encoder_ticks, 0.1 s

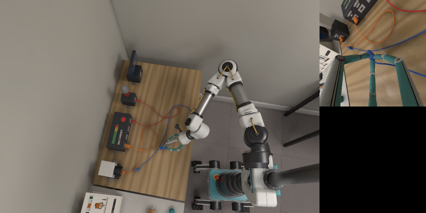R joints 81 78 -97 138 -145 51 61, 483 -202 70, 67 22 -71, -67 -22 -70, 11, tips 0 -18 200, 7 4 200, -8 4 201. Torso joints 313. Camera 454 58 1619, 5 -32 -95, -100 -4 -4
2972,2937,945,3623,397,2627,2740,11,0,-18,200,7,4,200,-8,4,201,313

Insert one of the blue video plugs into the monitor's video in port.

2972,2939,946,3623,399,2625,2738,0,0,-18,200,1,2,198,-3,3,199,313
